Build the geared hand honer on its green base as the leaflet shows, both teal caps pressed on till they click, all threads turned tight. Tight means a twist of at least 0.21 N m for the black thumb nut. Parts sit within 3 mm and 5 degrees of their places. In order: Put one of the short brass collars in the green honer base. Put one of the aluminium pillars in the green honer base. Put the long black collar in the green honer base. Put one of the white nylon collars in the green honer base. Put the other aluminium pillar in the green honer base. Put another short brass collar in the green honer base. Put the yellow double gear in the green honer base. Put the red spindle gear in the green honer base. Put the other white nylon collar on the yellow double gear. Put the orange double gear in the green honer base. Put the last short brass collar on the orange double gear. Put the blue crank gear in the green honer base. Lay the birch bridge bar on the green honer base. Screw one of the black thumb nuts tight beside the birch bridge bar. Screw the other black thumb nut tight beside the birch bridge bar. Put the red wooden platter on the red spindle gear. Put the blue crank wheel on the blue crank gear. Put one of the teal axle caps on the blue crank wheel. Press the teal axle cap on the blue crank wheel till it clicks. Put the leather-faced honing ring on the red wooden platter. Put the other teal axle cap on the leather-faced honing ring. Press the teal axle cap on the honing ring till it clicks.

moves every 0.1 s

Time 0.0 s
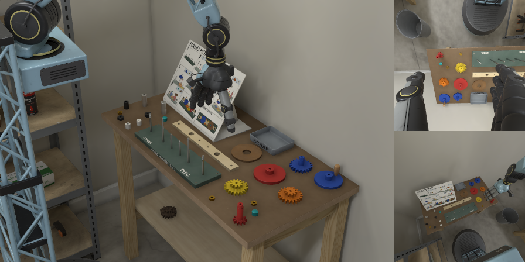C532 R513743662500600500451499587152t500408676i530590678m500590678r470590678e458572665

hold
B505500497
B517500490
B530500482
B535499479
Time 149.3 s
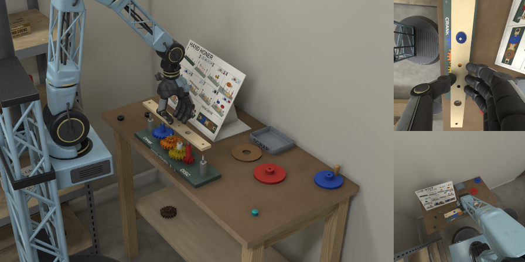C532 R478789733502600502583497556018t500481676i530523678m500523678r470523678e405637691

R500500500
R500501500
R499504499499500500500
R499507499499500499500
R500512500
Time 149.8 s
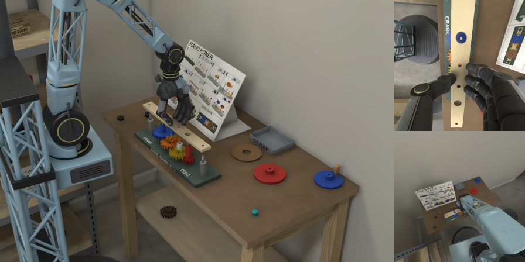C532 R478791733503600501583497556018t500481676i530523678m500523678r470523678e406638692

R500514500
R500514499
R500510500
R500505500
R500501500
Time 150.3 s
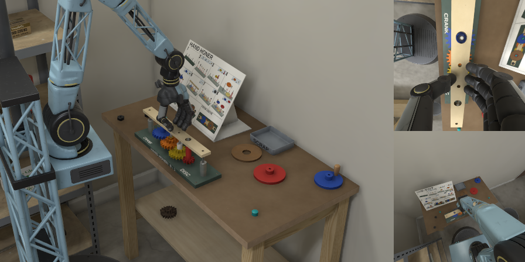C532 R478797733503600501583497556018t500481676i530523678m500523678r470523678e411639694

hold
hold
R501502500
R501504500
R501505500
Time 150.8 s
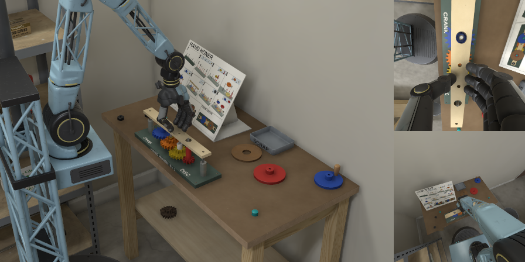C532 R478798733503600501583497556018t500481676i530523678m500523678r470523678e412639695

R500505500
R500506499
R500505499
R500503500
hold
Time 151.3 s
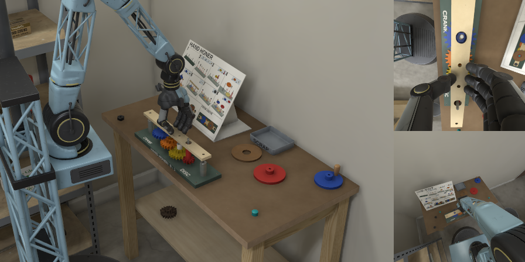C532 R478800733503600501583497556018t500481676i530523678m500522678r470523678e414639696

hold
hold
R500503500
R500506500
R500509500
R500510499
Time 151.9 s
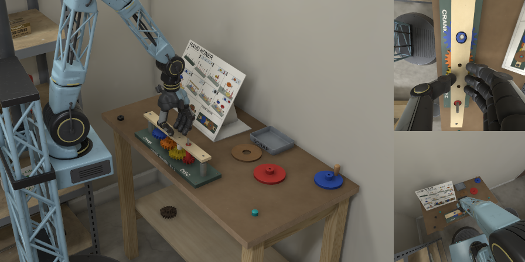C532 R478802733503600501583497556018t500481676i530523678m500522678r470523678e416640697

R500510499
R500512500
hold
hold
R500508499
